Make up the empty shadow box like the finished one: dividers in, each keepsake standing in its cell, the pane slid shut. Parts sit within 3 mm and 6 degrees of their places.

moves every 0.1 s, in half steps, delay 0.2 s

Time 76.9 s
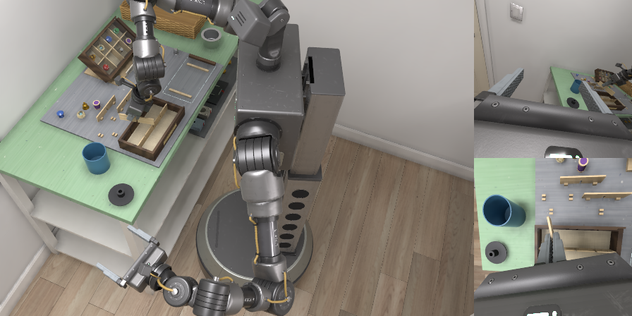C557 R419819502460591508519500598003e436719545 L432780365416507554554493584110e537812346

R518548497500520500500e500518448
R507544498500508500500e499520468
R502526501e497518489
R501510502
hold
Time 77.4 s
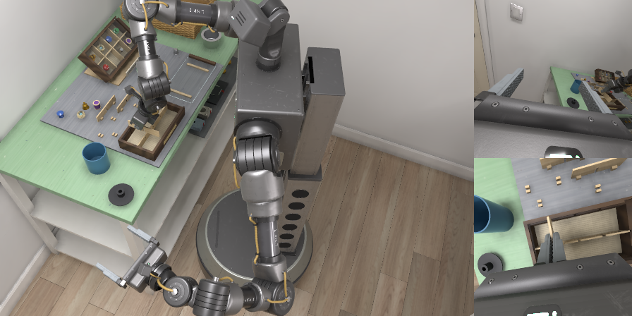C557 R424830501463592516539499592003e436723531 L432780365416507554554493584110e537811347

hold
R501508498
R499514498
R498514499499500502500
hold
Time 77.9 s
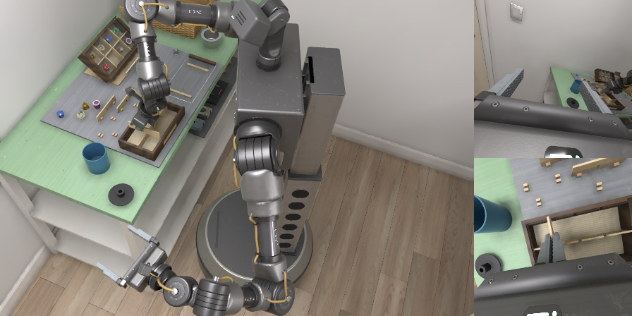C557 R424831501463592516539500592003e435725531 L432780365416507554554493584110e537811347

R502502501
R502502499
R500502500
R498502501
R499506502
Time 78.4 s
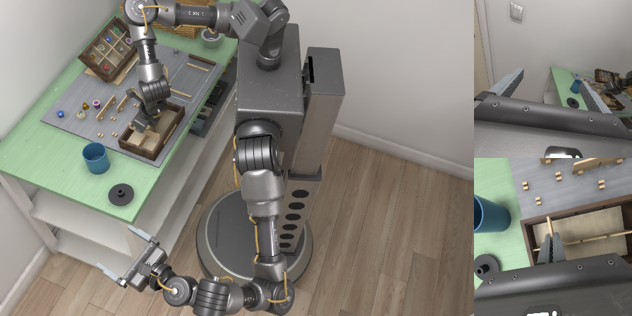C557 R424833501462591516538500592003e435727531 L432780366416507554554493584110e537811347

R500508500
R500506500
R500504500
R501502502
hold
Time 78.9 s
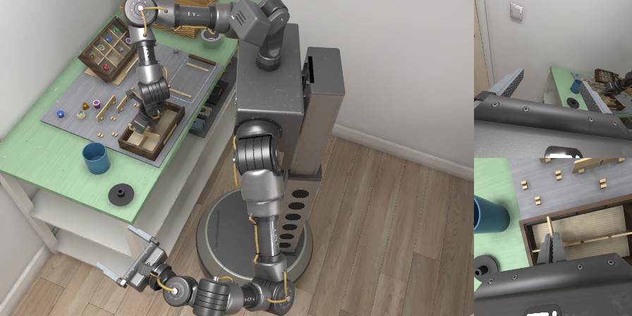C557 R424834501462591516539500592003e435728531 L432780366416507554554493584110e537811347

R502500501
hold
R499502498
R499502498
hold
R499502502
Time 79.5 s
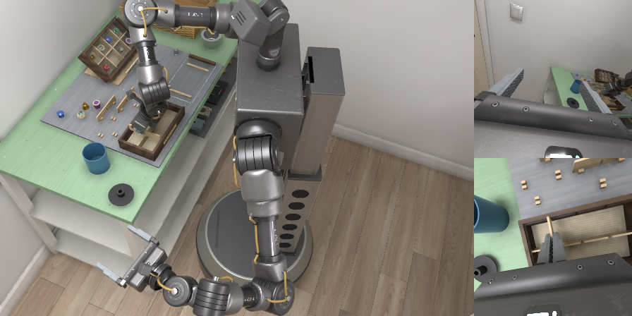C557 R424835501462591516539500592003e435729530 L432780366416507554554493584110e537811347

hold
R501502502
R502504501
hold
R500502500
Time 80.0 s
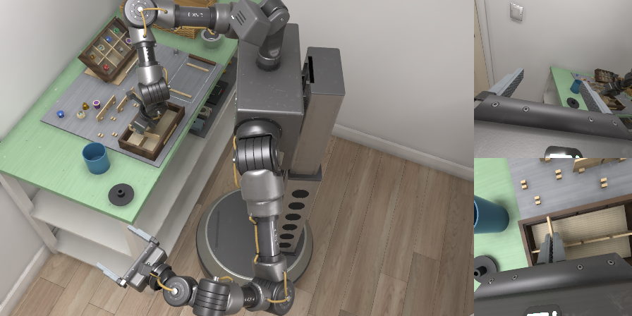C557 R424835501462591515539500592003e434729531 L432780366416507554554493584110e537811347

hold
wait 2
R500508500
R500516500
R502514501
R502508501
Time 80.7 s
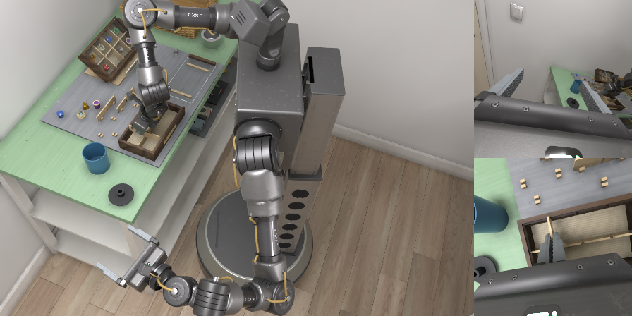C557 R424836501462591516539500592003e434730530 L432780366416507554554493584110e537811347

R500504500
R498504501
R498512501
R500520500
R502518501
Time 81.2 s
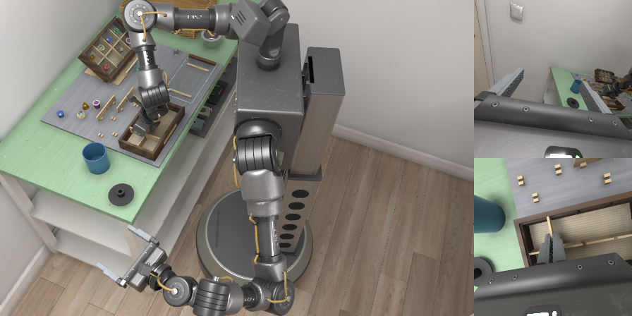C557 R424839501462591516539500592003e434732530 L432780366416507554554493584110e537811347

R502512501
hold
R500502500500500500515
hold
hold
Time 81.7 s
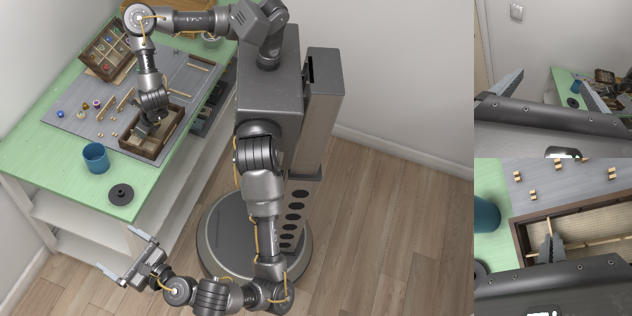C557 R424842501462591516539500592003e434736530 L432780366416507554554493584110e537811347

hold
hold
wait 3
R500496500
R500480500
R499460502
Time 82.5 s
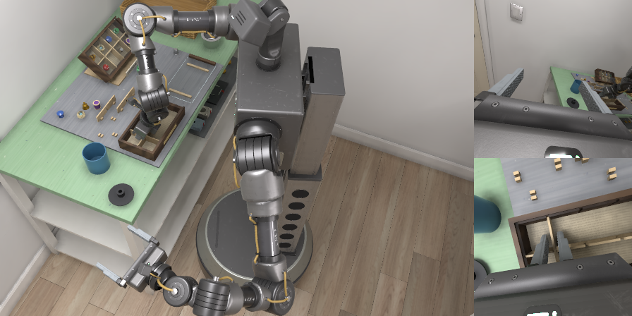C557 R424842501462591516539500592018e434736530 L432780366416507554554493584110e537811347

R494440507500492500500e507442521
R486432513500482500500e508436538
R477448521500474500500e507448556
R472472525500468500500
R469492529500464500500
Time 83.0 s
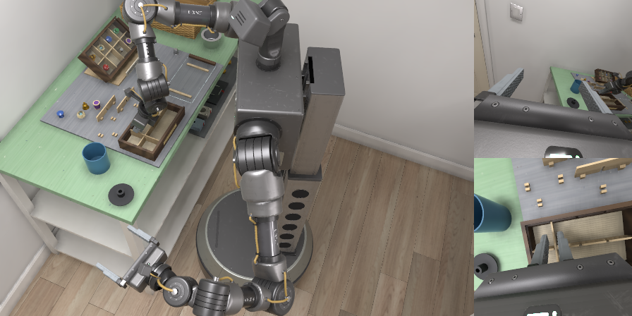C557 R422831502461591513533500594018e435725534 L432780365416507554554493584110e537811347

R469498529500462500500
R470500527500464500500
R470500527500464500500
R471500527500464500500e508518588
R471500529500462500500e512528595
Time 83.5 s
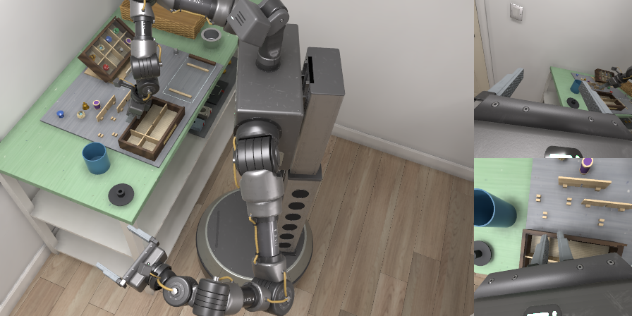C557 R414827509459591501501500600018e435722553 L432780366416507554554493584110e537812346

R469500529500464500500e517524588
R470500527500462500500e520516576
R472500525500462500500e520510562
R473500528500464500500
R473500528500464500500
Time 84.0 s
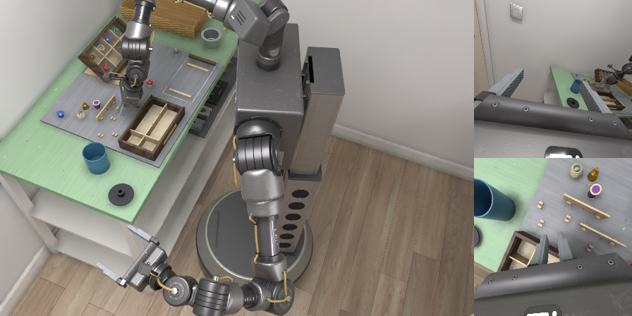C557 R406827516462591487468500595018e439727575 L432780366416507554554493584110e537811347

R473500528498464499500e521518552
R471500527498462499500e519528549
R471500527499462502500
R471498527499462502500
R473500528500464500500
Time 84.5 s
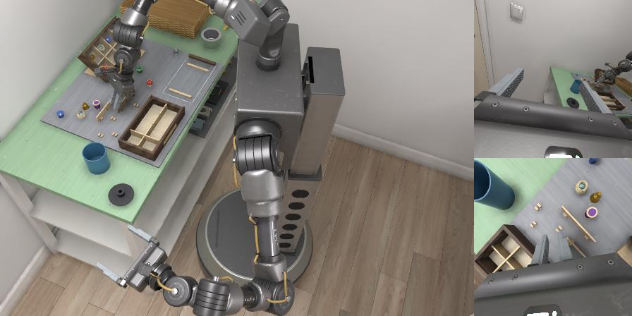C557 R399828523469592475439501579018e444732589 L432780366416507554554493584110e537811347

R473502528500464500500
R474506526500464500500
R471514521500464500500
R472522517500468500500
R478530504500478500500e489536488
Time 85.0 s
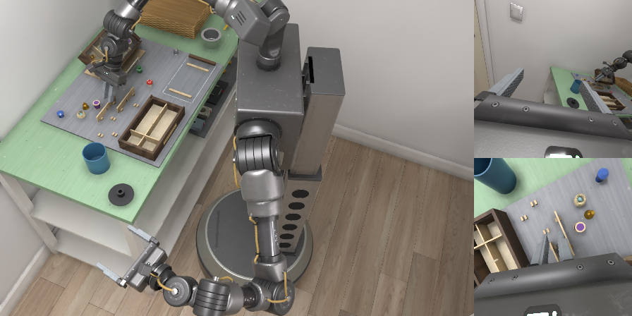C557 R392828531478591466416501554018e446734593 L432780366416507554554493584110e537811347

R487532496502490501500e490536491
R495522495e493520490
R499506498499500502500
hold
R500500500500500500500
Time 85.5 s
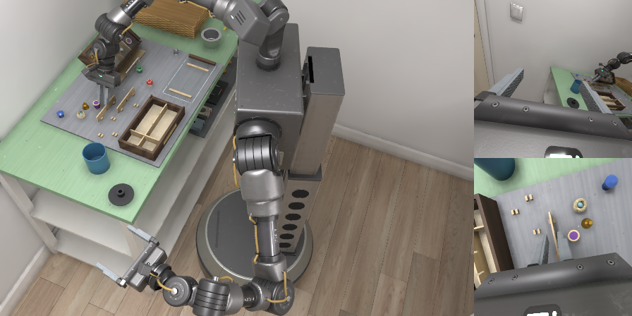C557 R387835532485592463408500539018e443740589 L432780366416507554554493584110e537811347

R500500500
R501502498
R498518493
R494536486
R492544485
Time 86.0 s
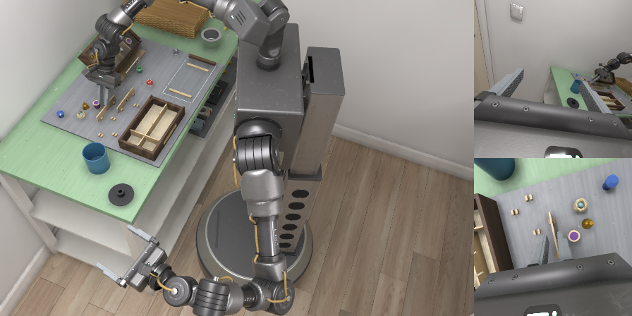C557 R387835532484592463408500539018e443740589 L432780366416507554554493584110e537811347

R492540485
R494526490
hold
R500500500
R502500501500500500482
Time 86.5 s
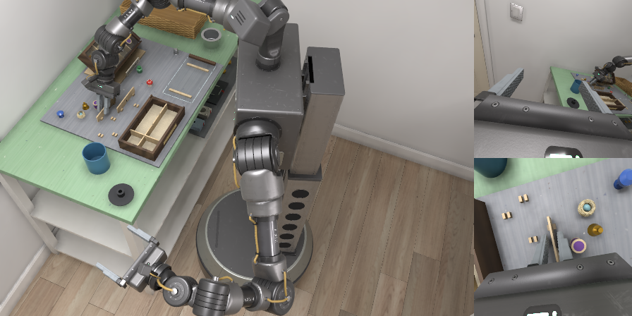C557 R385844528485592463408500539018e440747584 L432780366416507554554493584110e537811347

hold
R500500500
hold
R500496500
R500478500
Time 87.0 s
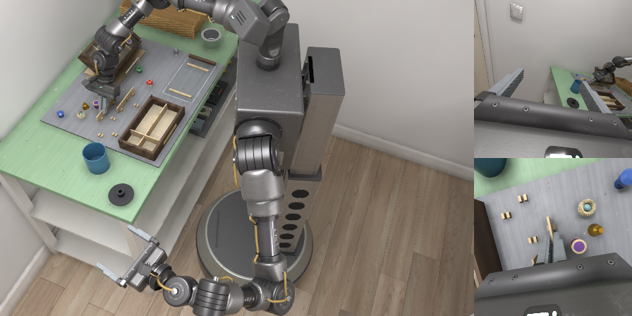C557 R385845528485592463408500539004e440747584 L432780366416507554554493584110e537811347

R500456500
R502426499500502500500
R509406498500506500500
R518408495500518500500
R528428489500530500500
